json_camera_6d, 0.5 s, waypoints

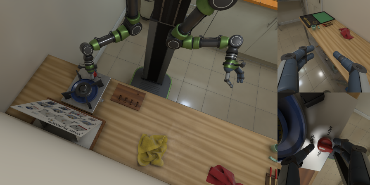R -335 -135 1251, -4 33 94, -10 -94 33, 49, tips 0 -34 145, 12 33 147, -12 33 147. L 583 -58 1009, 39 88 27, -86 46 -23, 50, tips 0 34 145, 12 -33 147, -12 -33 147. Base. Camera 1190, 4 -39 -92
{"right": {"position": [-0.335, -0.135, 1.251], "rotation": [-0.994, 0.082, -0.073, -0.101, -0.940, 0.326], "gripper": 0.049, "thumb": [0.000, -0.034, 0.145], "index": [0.012, 0.033, 0.147], "middle": [-0.012, 0.033, 0.147]}, "left": {"position": [0.583, -0.058, 1.009], "rotation": [0.325, 0.140, -0.935, -0.859, 0.457, -0.230], "gripper": 0.050, "thumb": [0.000, 0.034, 0.145], "index": [0.012, -0.033, 0.147], "middle": [-0.012, -0.033, 0.147]}, "base": [0.000, 0.000, 0.000]}

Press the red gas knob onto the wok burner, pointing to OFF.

{"right": {"position": [-0.369, -0.192, 1.162], "rotation": [-0.970, -0.003, -0.242, -0.107, -0.890, 0.443], "gripper": 0.050, "thumb": [0.000, -0.033, 0.145], "index": [0.012, 0.034, 0.147], "middle": [-0.012, 0.034, 0.147]}, "left": {"position": [0.583, -0.058, 1.009], "rotation": [0.327, 0.140, -0.935, -0.859, 0.456, -0.232], "gripper": 0.049, "thumb": [0.000, 0.034, 0.145], "index": [0.012, -0.033, 0.146], "middle": [-0.012, -0.033, 0.146]}, "base": [0.000, 0.000, 0.000]}
